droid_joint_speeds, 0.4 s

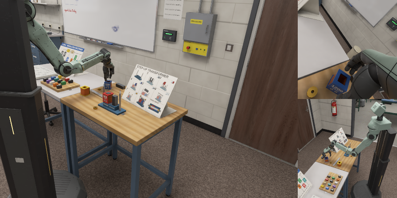R joints 42 24 82 20 -77 -34, 600 -358 986, -2 0 -100, 99 -13 -2, 69, tips 19 12 149, 30 100 150, 8 100 150, -13 48 80. Torso joints 796. Base. Camera -1127 -687 1569, 92 -2 -40, 1 -100 7

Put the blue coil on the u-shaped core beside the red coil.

[-0.05, 0.08, -0.21, 0.02, 0.10, -0.07, 0.40, 0.000, 0.000, 0.000, 0.000, 0.000, 0.000, 0.000, 0.000, 0.000, 0.000, 0.000, 0.000, 0.000, 0.000, 0.000, 0.000]
